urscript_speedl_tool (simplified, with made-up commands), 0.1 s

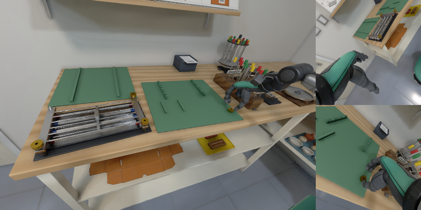R 353 320 438, -1 100 0, -29 -1 96, 35, tips 15 22 125, 23 72 125, 7 72 126, -10 40 66, -21 39 59. L -429 174 -62, 0 100 0, -15 -1 -99, 96, tips 15 12 123, 21 -106 124, 4 -106 125, -13 -107 122, -28 -104 102. Base. Head -22 25. Camera 1185, 6 63 77, 99 -10 0

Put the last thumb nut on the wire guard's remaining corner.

right: speedl(in_tool([0.007, -0.004, 0.072, 0.00, 0.00, 0.00]), a=5)
right: rq_move(161)
right: set_thumb([0.000, 0.000, 0.000])
right: set_index([0.000, 0.000, 0.000])
right: set_middle([0.000, 0.000, 0.000])
right: set_ring([0.000, 0.000, 0.000])
right: set_little([0.000, 0.000, 0.000])
left: speedl(in_tool([0.000, 0.000, 0.000, 0.00, 0.00, 0.00]), a=5)
left: rq_move(0)
left: set_thumb([0.000, 0.000, 0.000])
left: set_index([0.000, 0.000, 0.000])
left: set_middle([0.000, 0.000, 0.000])
left: set_ring([0.000, 0.000, 0.000])
left: set_little([0.000, 0.000, 0.000])
set_base([0.000, 0.000, 0.00])
set_head([0.00, 0.00])
